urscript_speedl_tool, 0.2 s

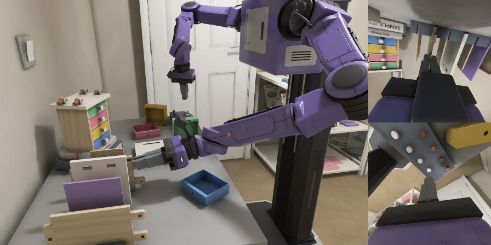R -5 310 1125, 6 98 16, -94 0 35, 0. L -127 343 603, -97 21 -16, 16 0 -99, 8. Base. Camera 428, -1 36 93, 100 3 0

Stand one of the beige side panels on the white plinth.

speedl(in_tool([0.000, 0.000, 0.000, 0.00, 0.00, 0.00]), a=5) # right
rq_move(255) # right
speedl(in_tool([-0.028, 0.000, -0.006, 0.00, 0.00, 0.00]), a=5) # left
rq_move(254) # left
set_base([0.000, 0.000, 0.00])
